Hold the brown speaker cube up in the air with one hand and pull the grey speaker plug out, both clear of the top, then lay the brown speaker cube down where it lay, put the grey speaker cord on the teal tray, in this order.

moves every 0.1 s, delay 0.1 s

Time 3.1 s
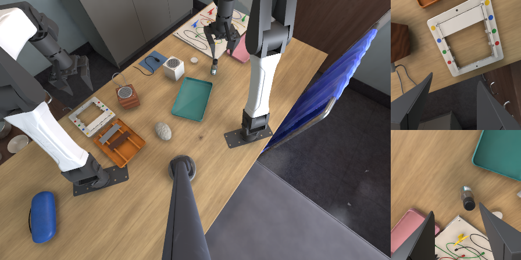C567 R531624388500600497405499470075 L389627346501600499404500471075

hold
L502500499501500501500
L505499499503500501500
L511498496506499503500
L518495495510499504500
L525492495514499505500
L528491495517498506500
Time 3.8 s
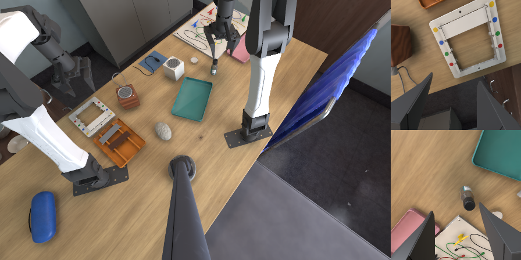C567 R531624388500600497405499470075 L392628345499600503404500471075

L531493494518498507500
L533493493519498507500
L534493493518498507500
L533492493519497507500
L533493493519497507500
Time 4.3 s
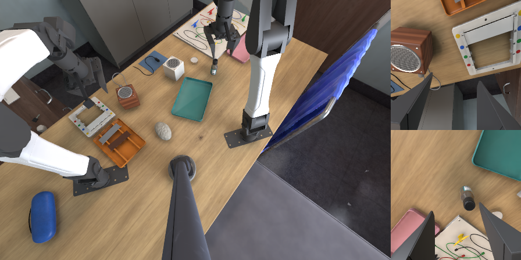C567 R531624388500600497405499470075 L408623342488594533405499468075

L533494492519498507500
L532494493518498506500
L530494493518498506500
L527496495518498506500
L522500498516499505500
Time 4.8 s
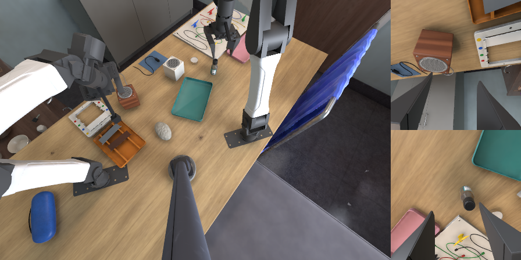C567 R531624388500600497405499470075 L424620338477578558407499464075

L516505503511499504500
L511510506507500503500
L505511506
L501512505
L500510503499500501500
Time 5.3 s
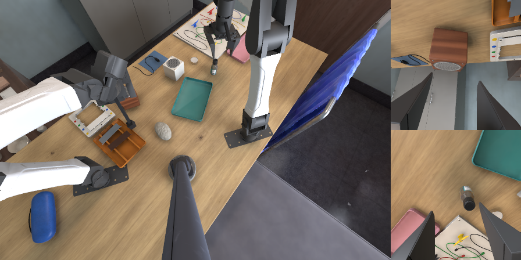C567 R531624388500600497405499470075 L432623339472566570407500463075

L500507502
hold
hold
hold
L501503503501500500500
L502505505502500498500
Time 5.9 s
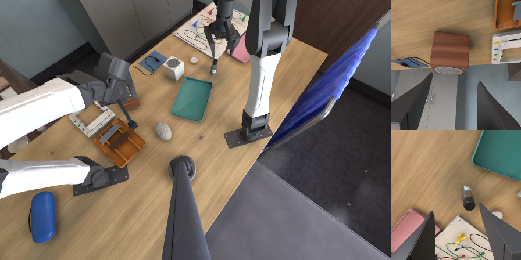C567 R531624388500600497405499470075 L432625340472566569407499463075

L502508508504499497500
L503511509504499496500
L503510508504499496500
L502507506503499497500
L501505504
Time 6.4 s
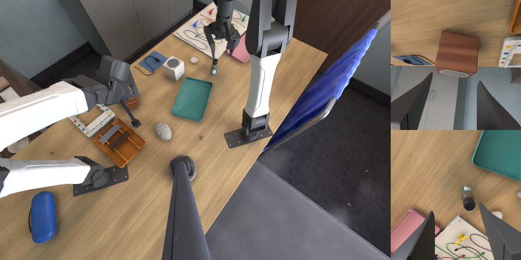C567 R531624388500600497405499470075 L433627343474563573408506462075

hold
L500503500
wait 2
L499504500499499499500
L499506500
L498509500
L497512501498500500500
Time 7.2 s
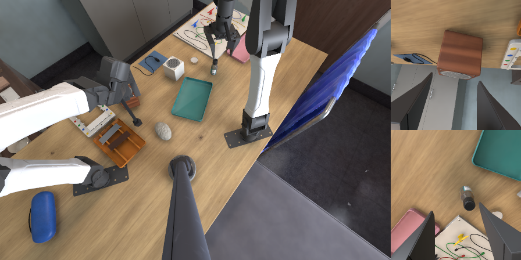C567 R531624388500600497405499470075 L433627344475562574408508462075

L496515503
L496516506
L496517508
L496518510
L495517510
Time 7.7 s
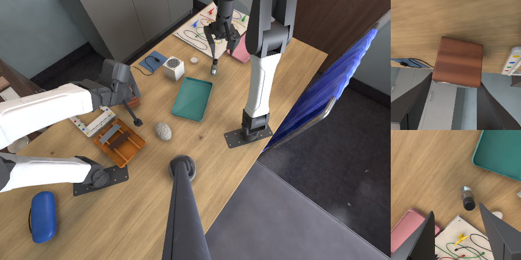C567 R531624388500600497405499470075 L432633346475563574408508461075

L495514508
L497509504
hold
L499505499
hold
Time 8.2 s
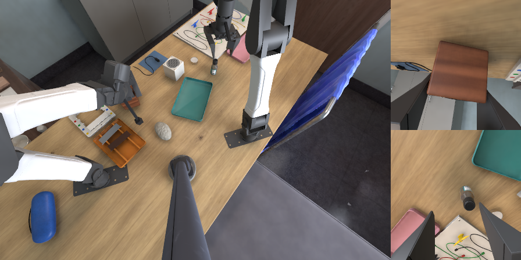C567 R531624388500600497405499470075 L431637350475563574408508461075

L499505499499500500460
L499504499499500500460
L499504499499501500490
L499505499499501500490
L499505499499500500490
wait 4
R498498498501498502500 L500496500500500500500
R495497496501496504500 L500487501501500499500
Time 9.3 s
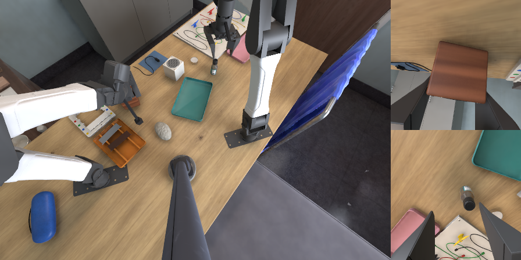C567 R531624388500600497405499470075 L431637350475563574408508462070

R492493493502493506500 L500475502
R488489490504491509495 L502463504
R483485486505488512500 L504451507505502498500
R480483484505486513500 L505444507507504497500
R479483484505485514500 L507446502508508497500
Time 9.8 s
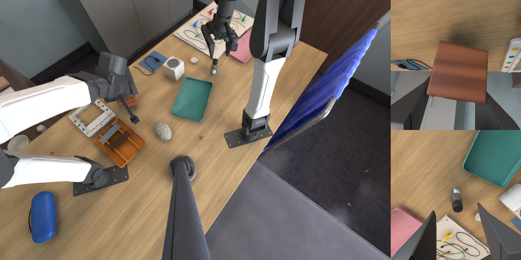C567 R525621384487599500410488457070 L430628348476566571407505464070

R478483483505485514496 L507451498507511498500
R478483483505485514500 L508458494506515498500
R477483483505485514500 L511460492506518498500
R477483484505485514500 L511459490506519498500
R477482484505485514495 L511458491506518498500
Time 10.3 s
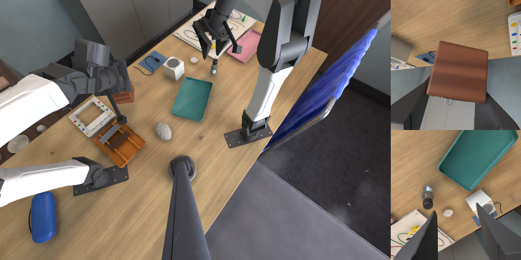C567 R515613376465594502428474436066 L434614342494566575401506487070

R478481483505484515500 L511458493507518497500
R479481482505484515500 L511459493507519497500
R480482481505485514500 L510460491507519497500
R480482482505485514495 L511460489506519497500
R480483482505485514500 L511459488506519497500
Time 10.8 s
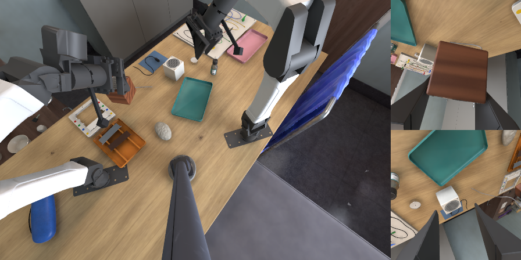C567 R506606370447585498450467420061 L438603336517566573402508516070

R479483482505485515500 L512458488507519498500
R480483481505485515500 L511460489507519498500
R480482481505484515496 L510462490506520497500
R480481482505484514500 L510463489505520497500
R480480483505485514500 L512462490505520497500
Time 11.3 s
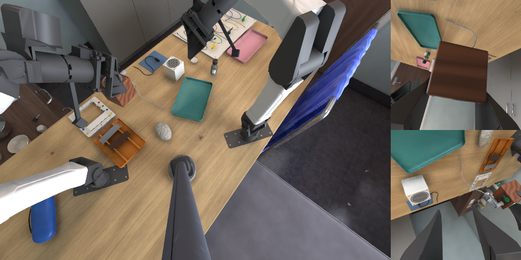C567 R496597361429569487483466408052 L443591327542566562413509549070

R480478484506485515500 L513464490505520498500
R479475485507485516495 L512466491505519498500
R479474485507484517500 L510469491505518497500
R479474485507484517500 L509471492505515497500
R480478484506485516500 L507476494504511497500
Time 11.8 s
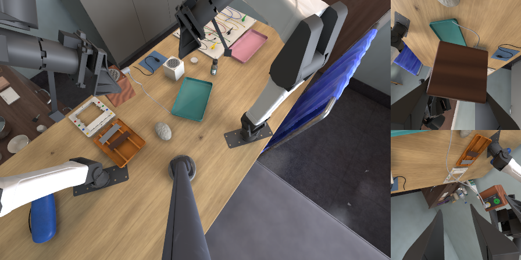C567 R486589354420554473513472405047 L447580320560566546432510573070

R480482483505485514496 L506480497504508497500
R480483483505485514500
R480483483504485515497 L504488502
R480484483503485514500
R480485482503485513500
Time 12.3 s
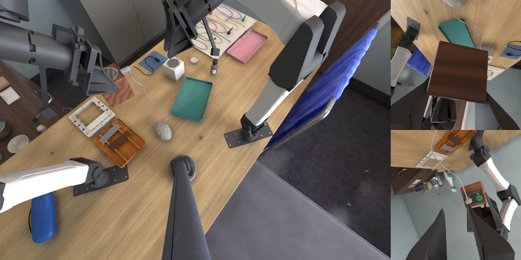C567 R478581345418537457541486410040 L448577318563566541438511578070

R478484482503486512500
R477485482503488511500
R478489484503492509500
R481493484502495506497
R486496486501497503497
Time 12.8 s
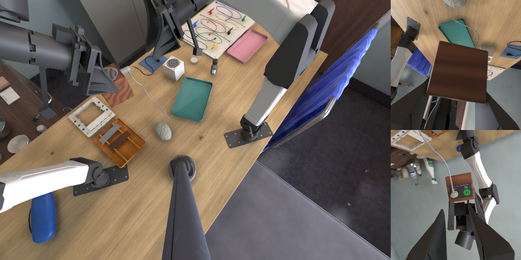C567 R467575338422527444558499418039 L448577318563566541438511578070

R492498489
R497498494
hold
R500498498
hold
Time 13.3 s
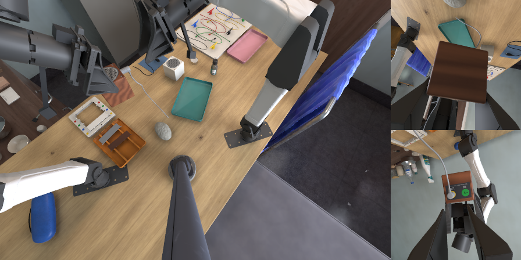C567 R464575335422526443559500420037 L448577318563566541438511578070

hold
hold
hold
hold
hold
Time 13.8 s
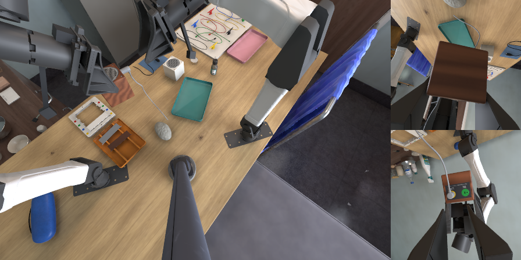C567 R464575335422526442560499420037 L448577318563566541438511578070

hold
hold
R497501497500500501500
R492505496498499501500
R485509494496498500500
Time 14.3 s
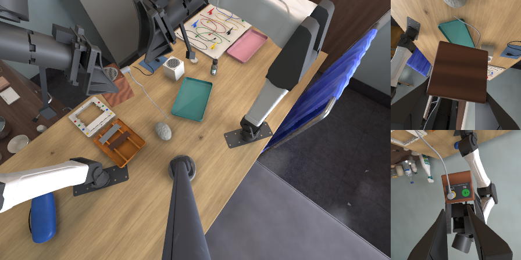C567 R463575334422525442560499420037 L448577318563566541438511578070

R481511493495498500500
R482512493495498500500
R487512495496498499500
R493508497497498499500
hold
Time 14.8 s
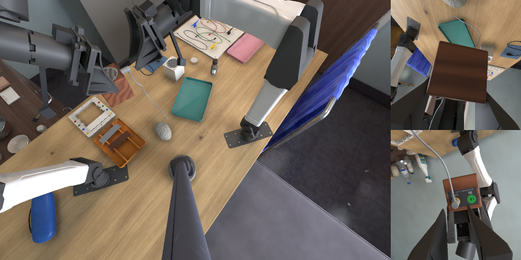C567 R456579332424522439561496421037 L448577318563566541438511578070

R498503498
hold
hold
R497505497
R494506495
R490506493
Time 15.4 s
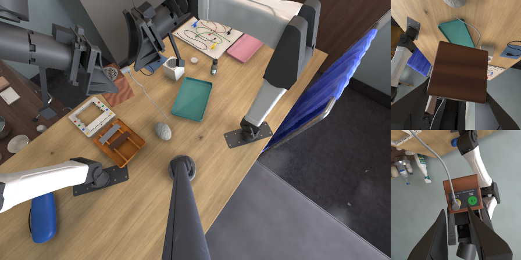C567 R456579331424521439562495422037 L448577318563566541438511578070

R487505492499500500500
R487505492
R490504493
R494503496
hold
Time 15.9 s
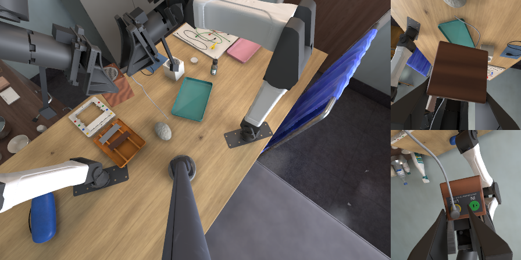C567 R451580328424520438562495422037 L448577318563566541438511578070

hold
hold
R498504500500500499463
hold
hold
hold
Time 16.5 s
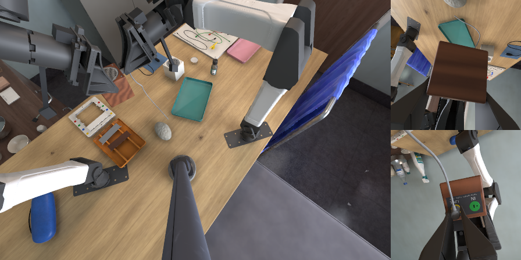C567 R451580328424520438562495422013 L448577318563566541438511578070

hold
hold
hold
hold
hold
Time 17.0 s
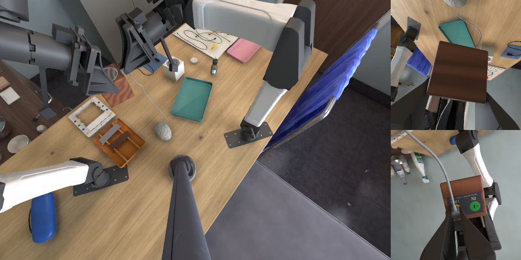C567 R451580328424520438562495422013 L448577318563566541438511578070

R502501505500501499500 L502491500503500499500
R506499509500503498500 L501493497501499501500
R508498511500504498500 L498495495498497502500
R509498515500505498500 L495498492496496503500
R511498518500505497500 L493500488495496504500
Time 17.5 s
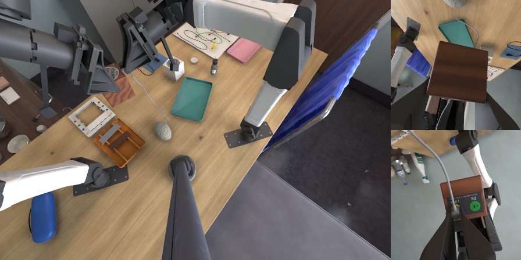C567 R452580329424521439562495421013 L449576318562567541438511577070

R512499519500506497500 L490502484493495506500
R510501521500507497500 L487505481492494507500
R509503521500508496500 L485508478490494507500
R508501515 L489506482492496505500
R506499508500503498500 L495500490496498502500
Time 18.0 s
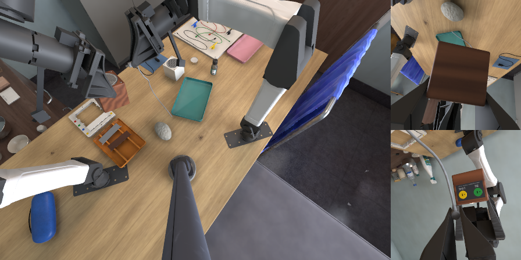C567 R455581335421524444556492418013 L446579313554575537432513573070

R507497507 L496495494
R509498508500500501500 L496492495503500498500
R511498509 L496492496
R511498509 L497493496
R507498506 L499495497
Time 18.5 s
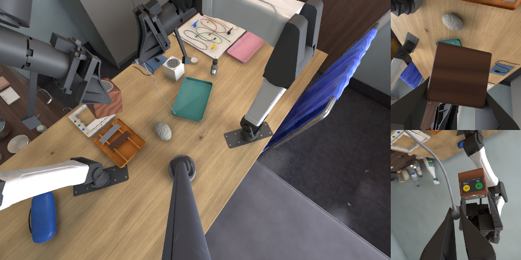C567 R460581339420524445555491417013 L443579310552578536431514571070

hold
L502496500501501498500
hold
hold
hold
